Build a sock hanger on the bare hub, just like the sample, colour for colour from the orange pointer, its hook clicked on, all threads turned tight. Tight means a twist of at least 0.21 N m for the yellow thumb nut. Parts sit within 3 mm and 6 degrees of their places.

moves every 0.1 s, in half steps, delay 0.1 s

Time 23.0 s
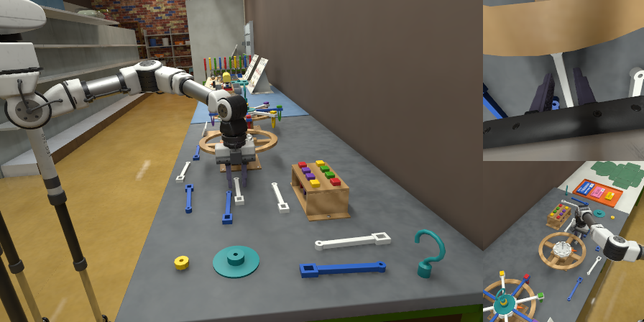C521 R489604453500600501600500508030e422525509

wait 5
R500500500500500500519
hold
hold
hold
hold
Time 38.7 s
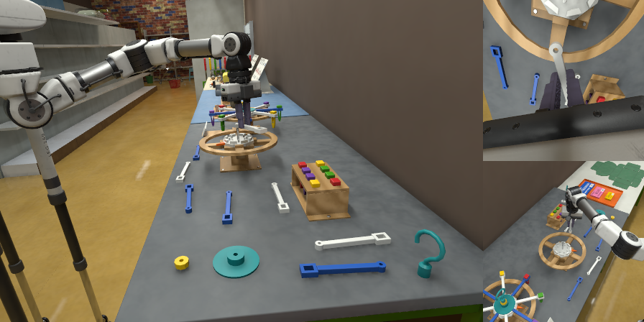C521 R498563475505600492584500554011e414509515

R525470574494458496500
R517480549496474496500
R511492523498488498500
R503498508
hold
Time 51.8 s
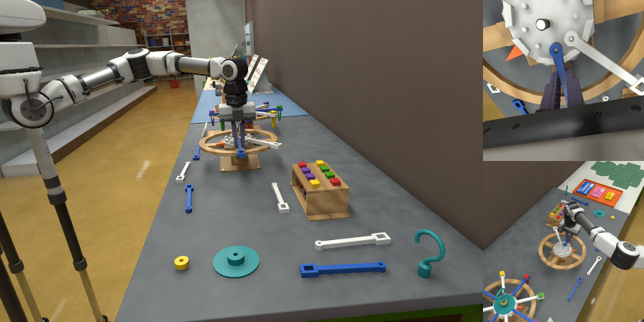C521 R492581484501600501600499507012e411516522

hold
hold
R500498500
R498490500
R488478501500502500500
R466470506
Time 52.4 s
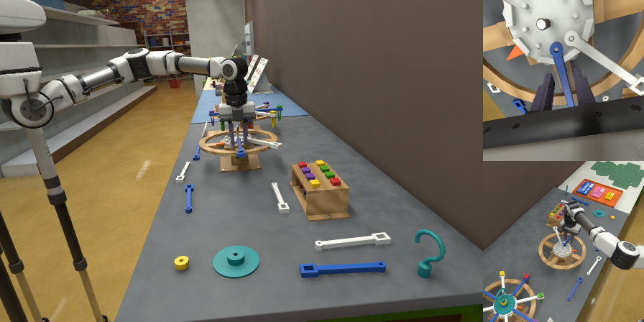C521 R492580484501600501600499507030e411515522

R437470514500504498500
R405480520500506496500
R384492523500506496500
R372500526498506498500e395502572
R376506524498506498500e393522569
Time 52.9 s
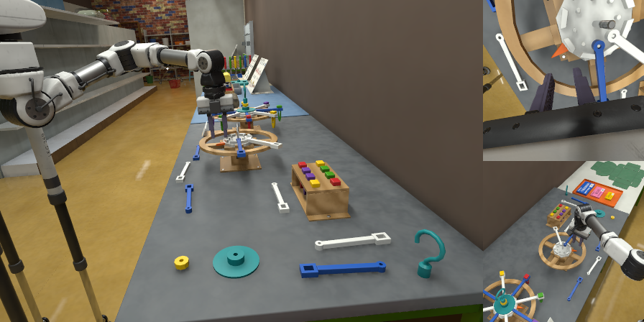C521 R473575488503600501600497503030e394508533

R386520525498506498500e400524556
R407542518500504498500
R437572512500502498500
R463586508
R482574503498502502500
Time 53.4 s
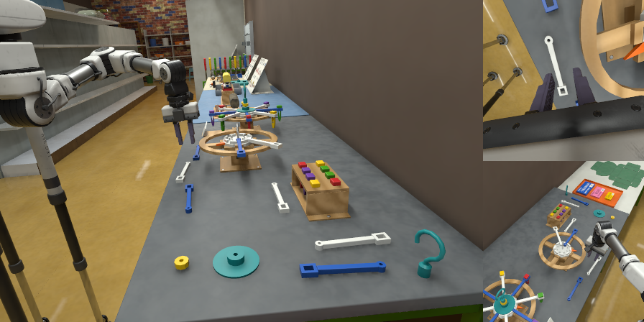C521 R446583493506600501600494499030e372513547

R492546501
R498520500
hold
R500500500
hold
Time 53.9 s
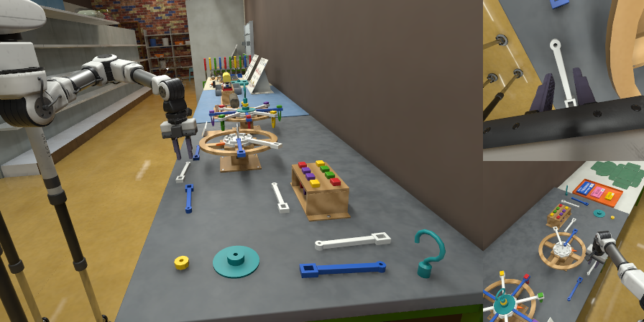C521 R444594493505600500600495498030e371519548

R500502500
R500506500
R498514500
R496522500502500500500
R498528500
R498530500
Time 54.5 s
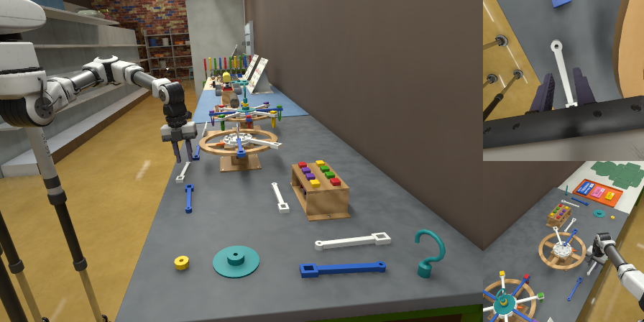C521 R443598493505600500600495498030e372520548

R500528500
R500520500
R502510500
R500504500
hold
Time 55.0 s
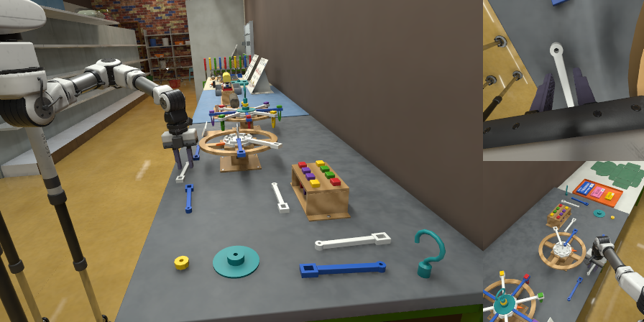C521 R443603493505600500600495498030e373522548

R500500500500500500470
R500500500
hold
hold
hold
hold
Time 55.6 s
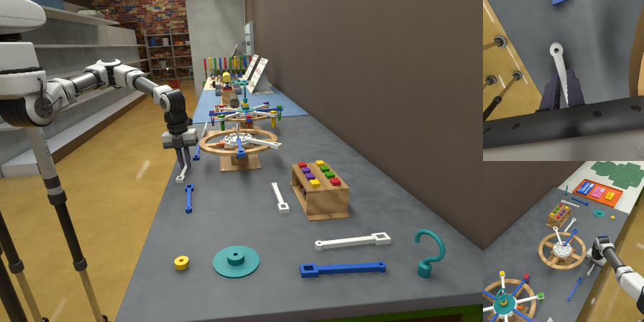C521 R443603493505600500600495498011e373522548

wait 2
R500488500
R500474500500502500500
R502444498
R508416499498504500500
R516396499498508500500e492462494
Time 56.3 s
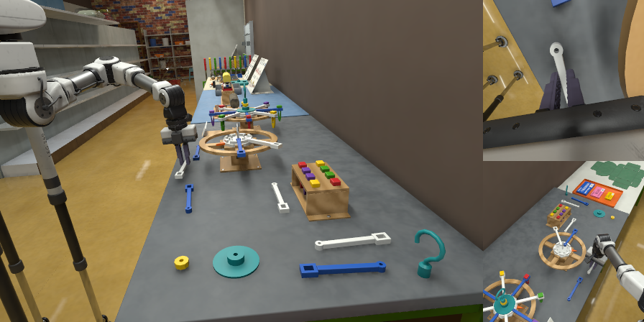C521 R443597493505600500600495497011e372519548

R526392498496516502500e505468490
R551412491494530504500e535486484
R579438489492544505500
R603468486490556507500
R613488487488562507500
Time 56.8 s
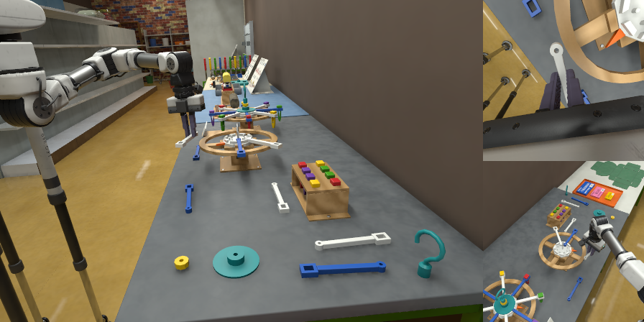C521 R454574492503600495597496476011e378514544

R603504486490558507500
R583514489492546505500
R553518493496530504500
R526518500500514502500
R508512501
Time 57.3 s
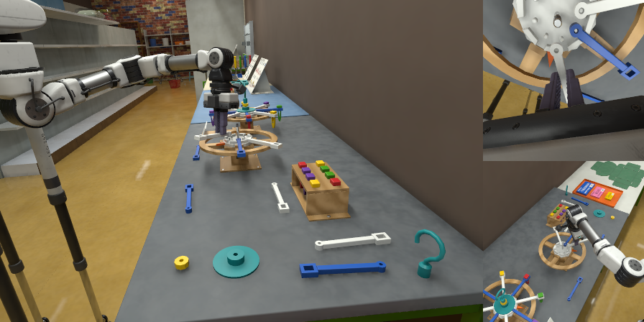C521 R478573489492599487577498436011e400521533

hold
R500502500500500498500
hold
hold
hold
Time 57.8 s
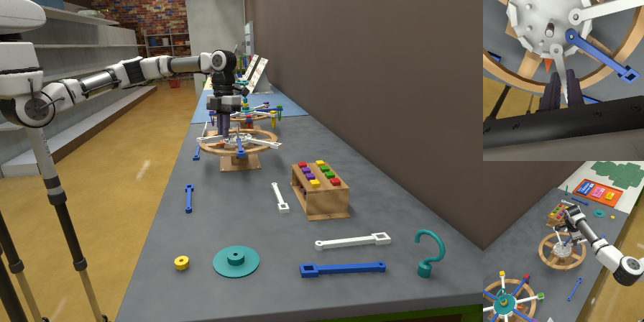C521 R479575489493599488576497435011e401522533

hold
R500504498
R502508498
R502510500502502500500
R500510500504502496500
R500510498506500494500
R500510500509500491500
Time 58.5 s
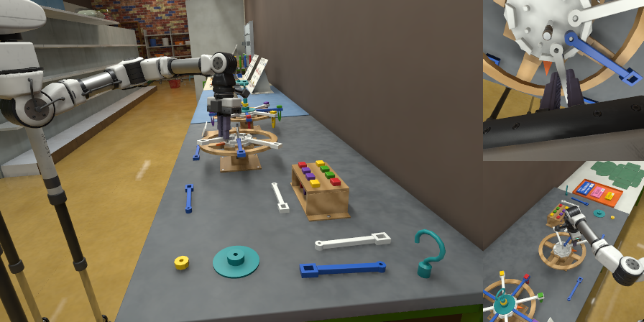C521 R479577489494599489575498434011e401522533

R500510500511500489500
R498510500511500491500
R500510498510500493500
R500510500506500494500
R500508500
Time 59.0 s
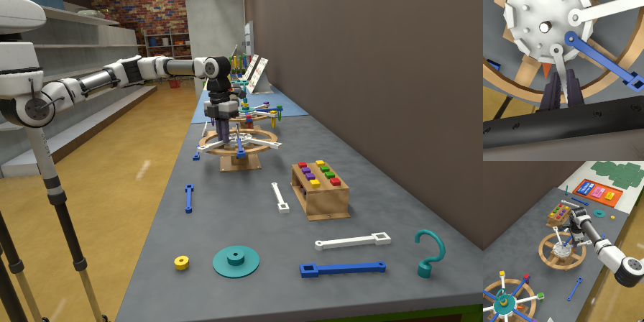C521 R479580488502600498575497434011e400520534

hold
hold
R500504500502500500519
hold
hold
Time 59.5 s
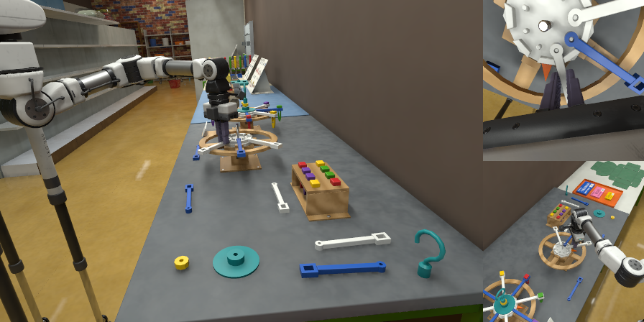C521 R479581488503600499575497434011e399520534

hold
hold
hold
R500494500
R500486502
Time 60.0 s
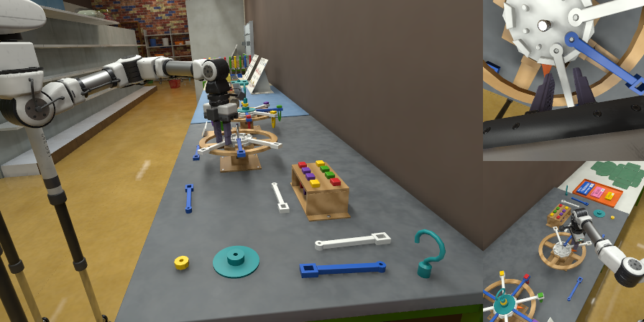C521 R479581488503600500575498434030e400520534

R493476512500496500500
R482470529500488500500
R469474554500476502500
R453486579500466502500
R444494597500460502500e425498543
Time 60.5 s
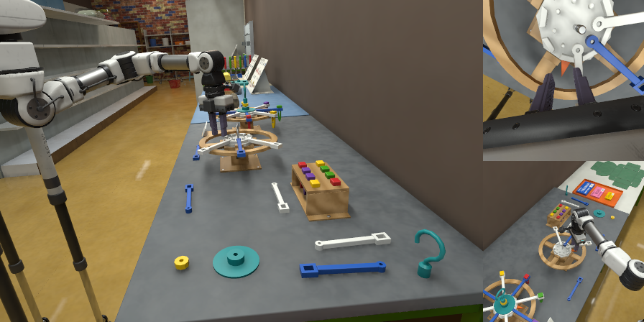C521 R474575497502600500582498443030e395517536

R439498602500456502500
R437502604500456502500
R437506602500456502500
R442520597500458502500
R448542587500462502500
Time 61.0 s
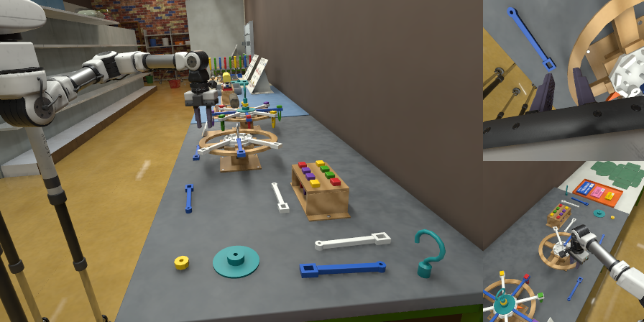C521 R459576523501600500598499480030e373516547

R455564573500468502500
R464578562500474502500
R473572546500480502500
R482552533500486500500
R489530517
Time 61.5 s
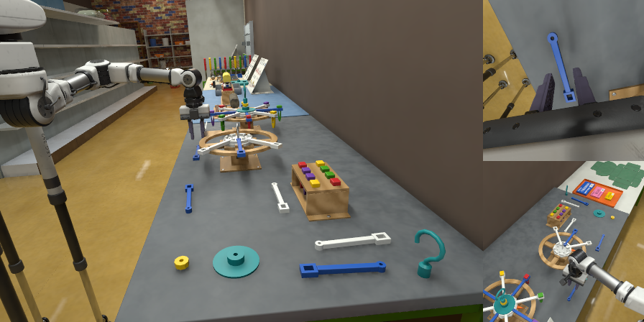C521 R449592540500600500600500505030e361523552

R496512508500498500500
hold
hold
hold
R498504498
R498512498
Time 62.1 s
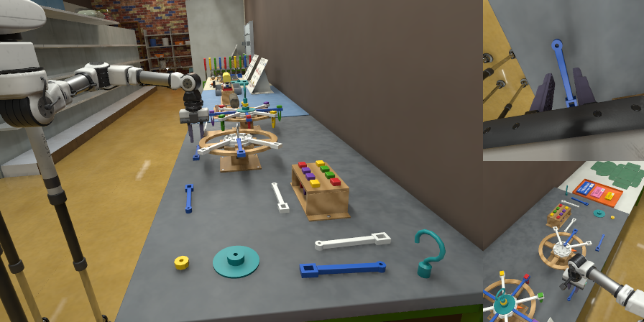C521 R448595542500600500600500507030e360525552

R498522498
R500528498
R500530498
R500530500502500498500
R500522500
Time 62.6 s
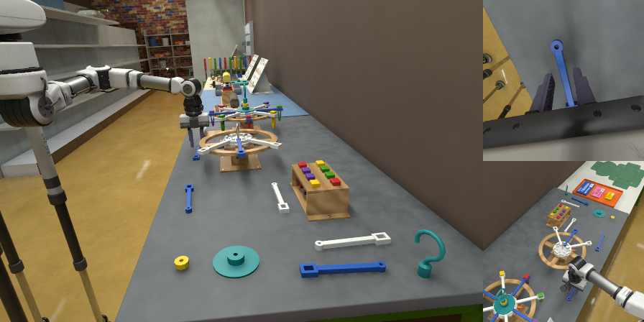C521 R448600541500600500600500507030e360527552

R500514500
hold
hold
R500500500500500500470
hold
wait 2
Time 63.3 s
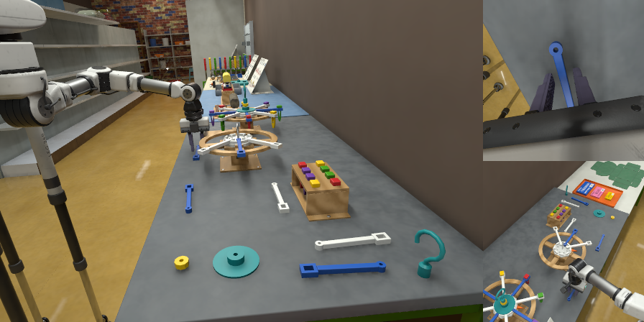C521 R448604541501600500600499507030e360529553

hold
hold
hold
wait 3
R500490500
R500474498500502500500
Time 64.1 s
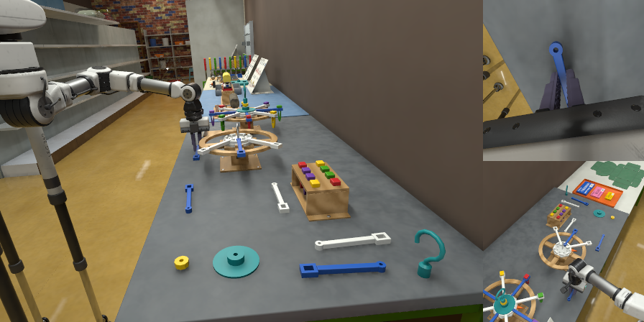C521 R448604541501600500600499507011e360529553

R505448490498512500500
R513426481498522502500
R522408465496538502500e523468491
R531402450494552502500e533470488
R538412438494566502500e547476485
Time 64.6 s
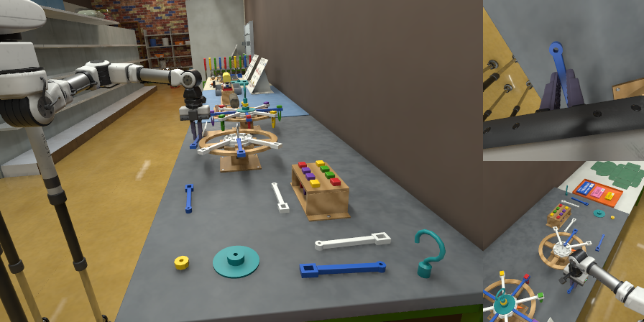C521 R450589537500600499600500491011e362522551

R543430429494576504500
R549454421492584505500
R553476415492592507500
R554490413494596508500
R553498415496596508500
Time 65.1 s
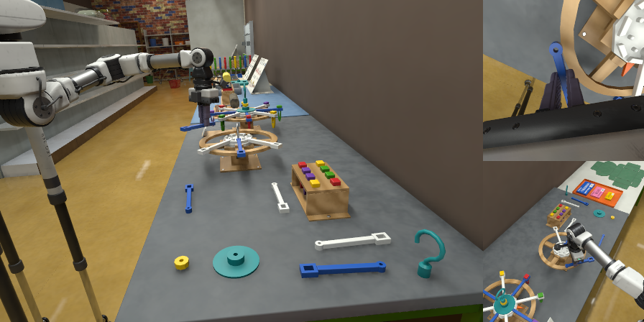C521 R462573518494600495569501428011e379519545

R547506427496584506500
R538512442498566506500
R522516465498540504500
R511516483500520502500
R502510496500506500500
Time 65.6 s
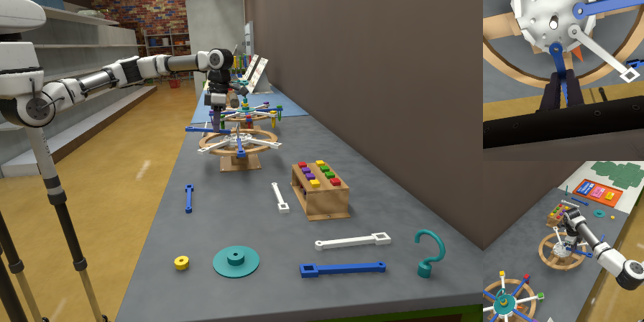C521 R473574501485599499509500400011e398521535

hold
hold
hold
R500502500
R502504502500500498500
R502506502
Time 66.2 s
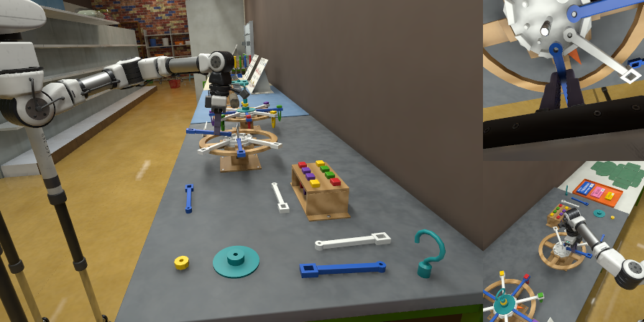C521 R473576500485599499507500400011e398522535

R502508500
R500510500500500496500
R500510500501500492500
R498510500501500488500
R500512500501500486500
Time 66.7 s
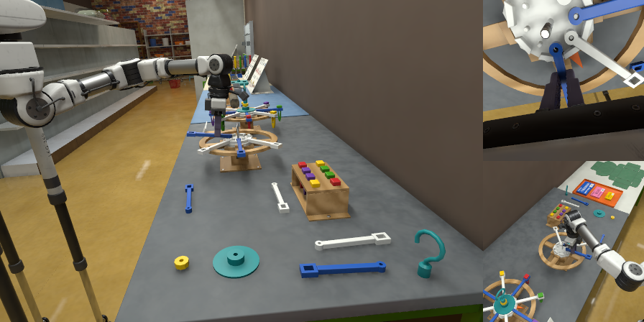C521 R473578501489599500507500400011e397523536

R500512500501500486500
R500510500501500486500
R500510500501500488500
R502510500
R502506500
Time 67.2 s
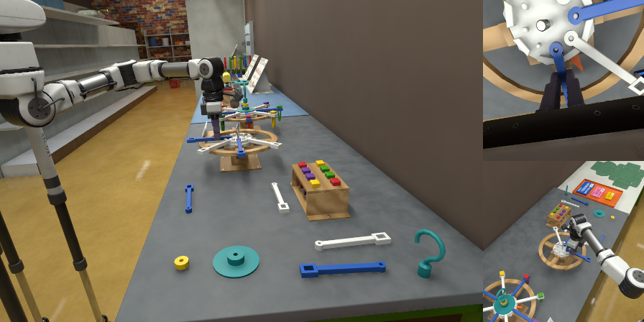C521 R473581500501600500506500400011e392524540

hold
hold
R502502500500500500519
hold
hold
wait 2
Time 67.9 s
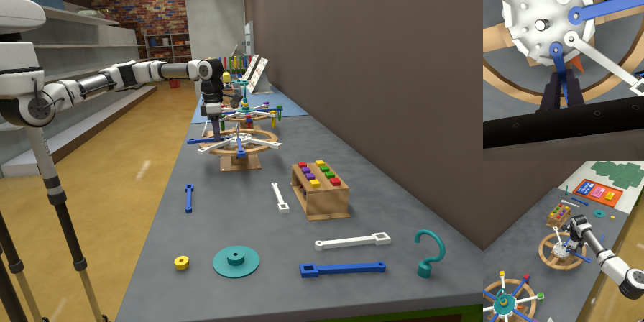C521 R473581500501600500506500400017e392525540

R500500500
R498492500
R498482500
R497472488500508500500
R494464468500520500500
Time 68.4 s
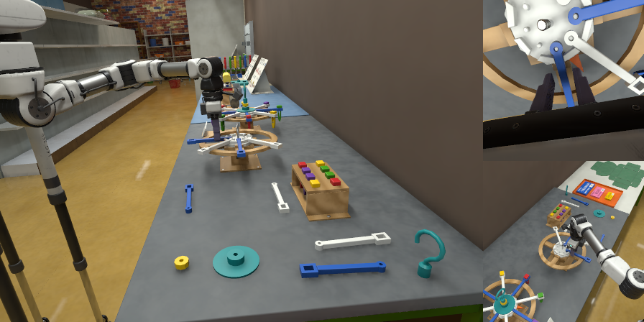C521 R473579500501600500506500400030e391524540

R486466435500540500500
R480480405500560500500e527498482
R475492382500574502500e540506474
R472498374500578502500e546506469
R472504374500578500500e550508463
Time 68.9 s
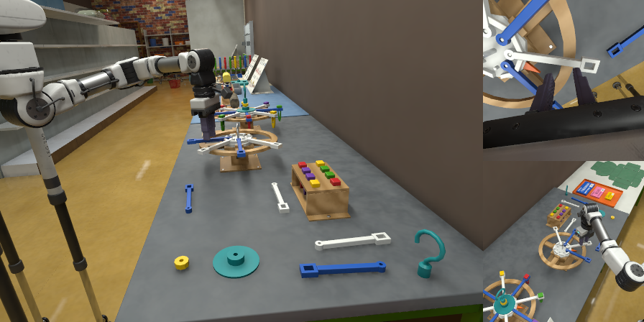C521 R468574478501600500459500409030e397522536

R472514378500576500500
R475532384500574502500
R477554390500568502500
R478570398500562500500
R480576407500558500500
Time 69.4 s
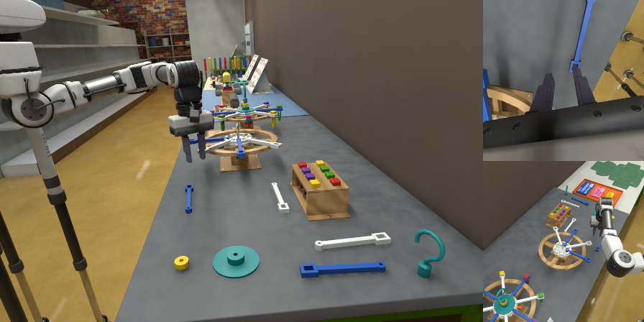C521 R461582447500600500411500454030e411526525

R485566425500548500500
R489548445500534500500
R494528470500518500500
hold
R498502498
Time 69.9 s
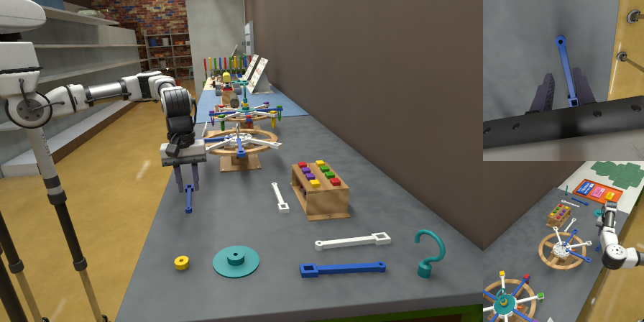C521 R457595433500600501401500485030e420533514

hold
hold
R500504500
R498512500
R496522498
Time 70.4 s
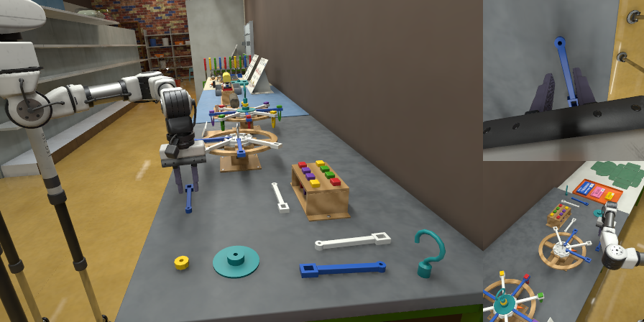C521 R457596432500600500401500485030e420533514

R496528498500502500500
R496530498
R498530500
R500522500
R500514500
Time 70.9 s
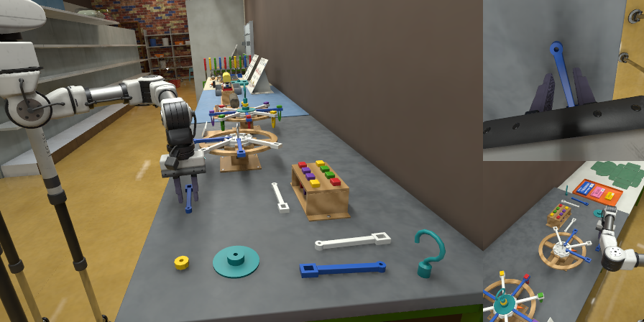C521 R456603432500600500401500486030e420537514

hold
R500502500
R500500500500500500470
hold
hold
hold
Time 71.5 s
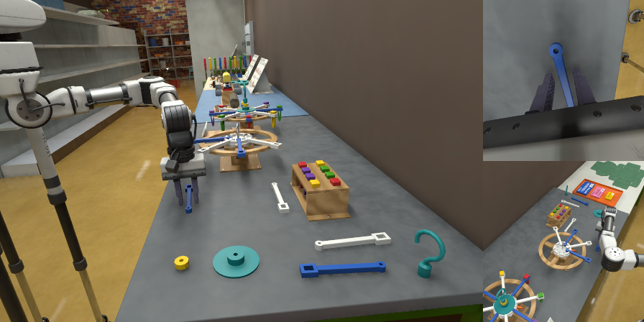C521 R456604432500600500401500486026e420538514

hold
hold
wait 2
R500490500
R500472502
R502442506e496478506
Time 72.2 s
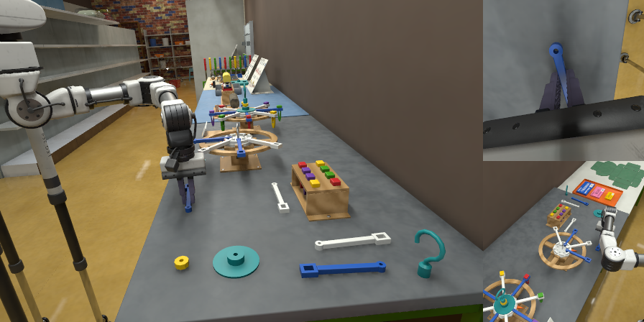C521 R456603432500600500401500486011e420537514

R503416510
R505394516
R508384525
R515396543502500500500
R524418566504502500500
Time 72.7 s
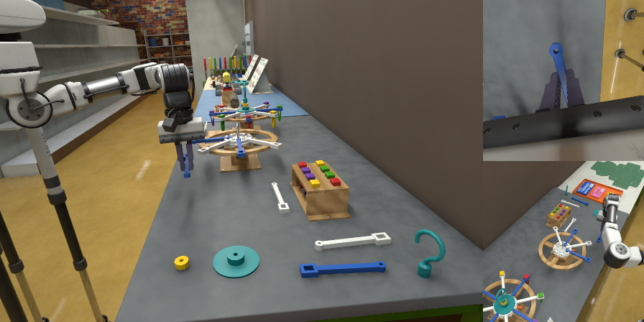C521 R458578436501600500401501486011e418527516

R534446592506502502500
R539466609506502502500
R543476619506504500500e458472537
R545476621506504500500e458464531
R545476621506504500500
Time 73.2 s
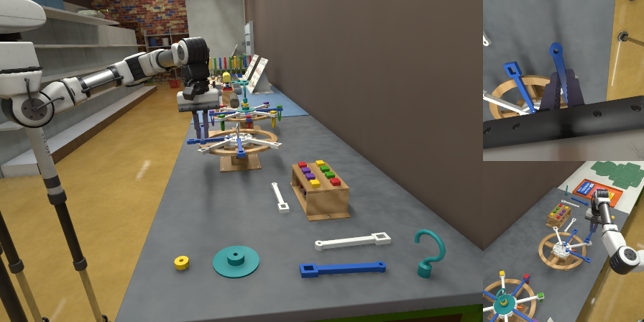C521 R468566463500600505401500489011e409519525

R545478621506502500500
R545480621508502501500
R545480621508504501500
R545480621508504501500
R545484621506502500500
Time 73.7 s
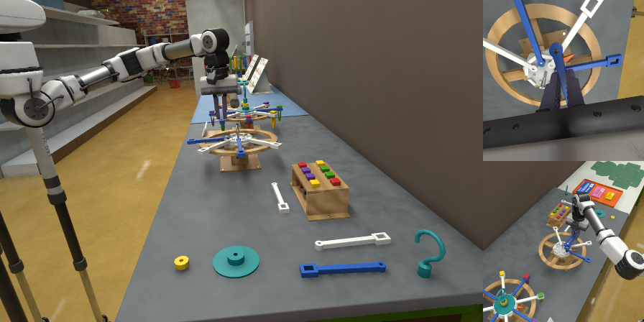C521 R480560495499599510400500492011e402515530

R541496611506502500500
R536512594506502500500
R526534564
R516552533
R507564512502502500500
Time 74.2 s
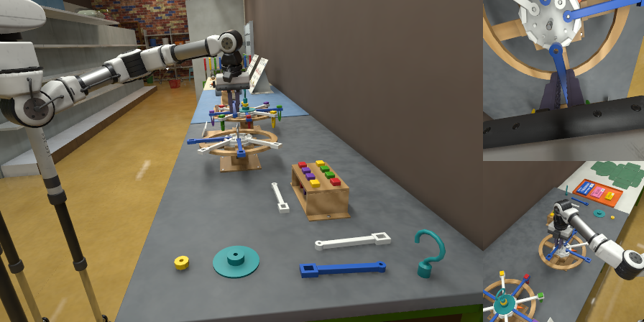C521 R489563518499599514400500493011e403516530

R502564502
R500552500
R500534498
hold
R500504500
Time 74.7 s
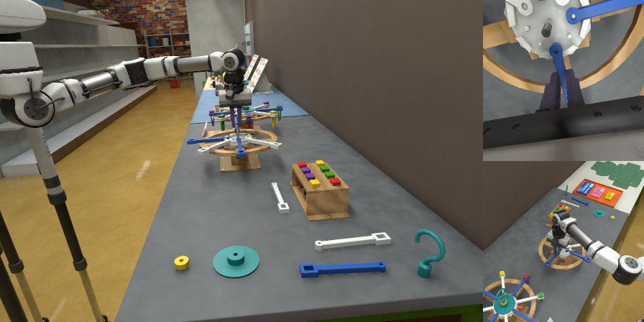C521 R490575519499599514400500494011e403522531

hold
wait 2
R502502498502500498500
R502504498
R500506500
R500510500
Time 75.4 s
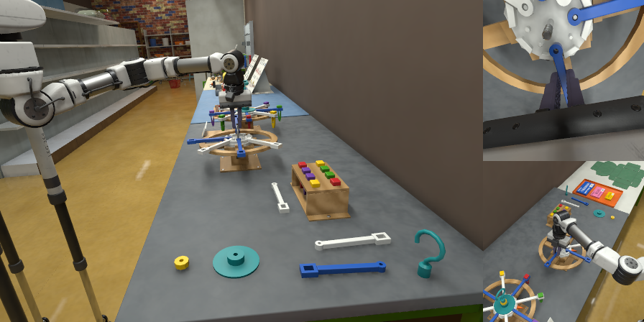C521 R490576519500599515400501494011e403523532

R500512500496498500500
R500512500490500499500
R500510502486500499500
R500512502484500499500
R500510500486500499500
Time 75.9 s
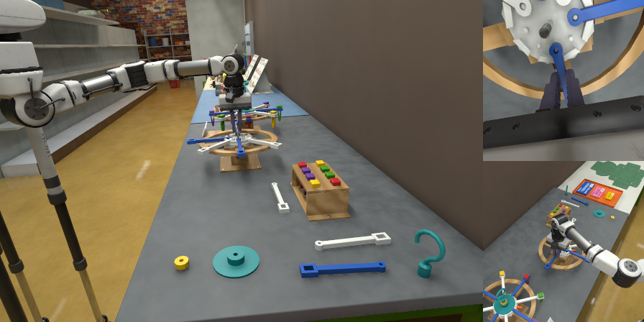C521 R490579519500600508400501493011e402525533

R500510500488500499500
R500510500492500499500
R500508500
R500504500
hold
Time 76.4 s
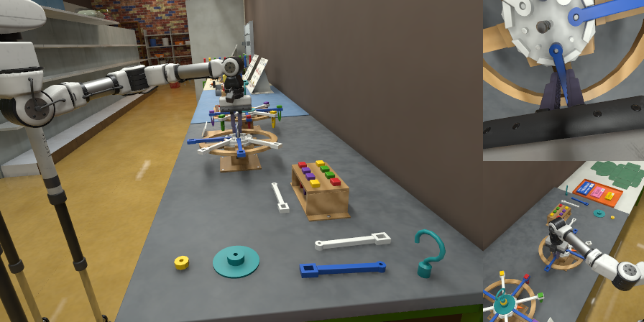C521 R490581519501600501400501493011e401528534

R500502500
hold
R500502500500500500519
hold
hold
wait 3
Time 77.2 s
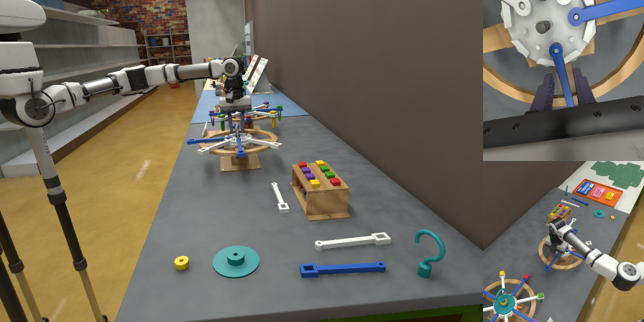C521 R490581519501600501400501493030e401529534

R500498500
R500488500
R500476500
R500470500
R500470500
R500482500
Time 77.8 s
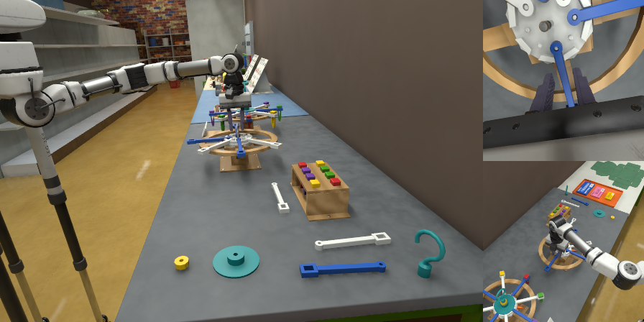C521 R490577519501600501400501493030e401527534

hold
hold
hold
B503497502
B508491506
B514484511
